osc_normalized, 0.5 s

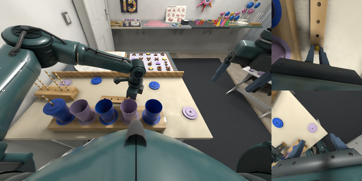R 335 -328 1083, 1 0 -100, -50 -86 0, 88. L 419 20 878, 3 12 -99, 97 -24 0, 16. Base. Head 0 48. Camera 108 0 1295, 67 0 -74, 0 -100 0

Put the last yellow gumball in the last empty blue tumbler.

[0.000, 0.000, 0.000, 0.000, 0.000, 0.000, -0.60, -0.078, -0.062, 0.455, -0.002, -0.002, -0.101, 0.72, 0.000, 0.000, 0.000, 0.000, 0.000]
